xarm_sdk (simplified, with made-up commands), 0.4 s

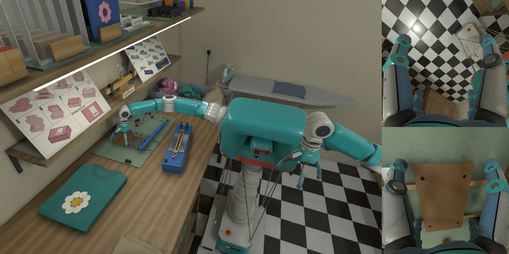R 136 -832 857, 0 -16 -99, -71 -69 11, 126, tips 0 -77 121, 77 0 121, 0 77 121, -77 0 121. L 399 131 1164, 1 0 -100, 0 -100 0, 126, tips 0 73 123, 73 0 123, 0 -73 123, -73 0 123. Base. Camera 1087 -90 1773, -78 -24 -58, -32 95 4
right.set_servo_cartesian([136.2, -832.0, 856.8, 173.5, -6.3, -45.0])
right.set_gripper_position(850)
right.move_thumb(0.0, -77.3, 120.9)
right.move_index(77.0, 0.0, 120.5)
right.move_middle(0.0, 76.5, 121.0)
right.move_ring(-77.1, 0.0, 120.7)
left.set_servo_cartesian([398.7, 131.1, 1164.4, -179.9, -0.4, 0.0])
left.set_gripper_position(850)
left.move_thumb(0.0, 72.7, 123.1)
left.move_index(72.8, 0.0, 123.1)
left.move_middle(0.0, -72.8, 123.1)
left.move_ring(-72.8, 0.0, 123.1)
base.move(0.0, 0.0, 0.0)

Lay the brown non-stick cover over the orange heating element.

right.set_servo_cartesian([136.4, -831.3, 850.7, 179.2, -0.6, -45.4])
right.move_thumb(0.0, -77.1, 120.9)
right.move_index(77.3, 0.0, 120.4)
right.move_middle(0.0, 76.9, 120.9)
right.move_ring(-76.8, 0.0, 120.6)
left.set_servo_cartesian([398.4, 131.3, 1164.5, -179.8, -0.4, 0.0])
base.move(0.1, 0.0, 0.0)
